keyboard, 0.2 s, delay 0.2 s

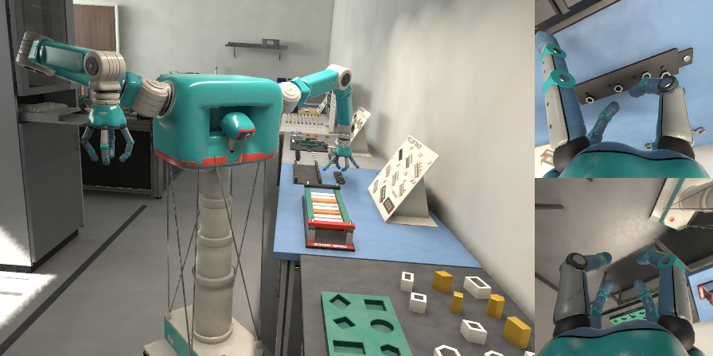R -370 257 1011, 0 100 0, 98 0 18, 49, tips 0 -31 123, 31 0 123, 0 31 123, -31 0 123. L 394 516 2041, 0 100 4, -37 -3 93, 23, tips 0 18 111, 93 0 111, 0 -18 111, -95 0 110. Base. Camera 559, 2 27 96, 100 -6 0

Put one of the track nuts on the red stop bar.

L> d1 f11 s3
